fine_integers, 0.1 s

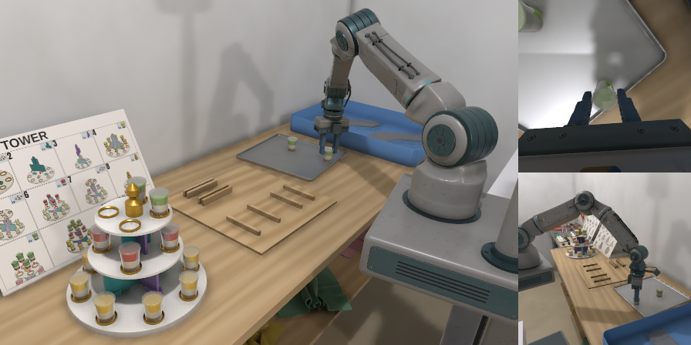R 472 -444 45, -1 -1 -100, -70 -71 1, 38. Camera 30 962 630, 41 -81 -43, -88 -47 6
47231,-44423,4544,28978,-11871,-32,3791

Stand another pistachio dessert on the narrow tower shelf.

47249,-43991,6627,28976,-11880,-13,3291
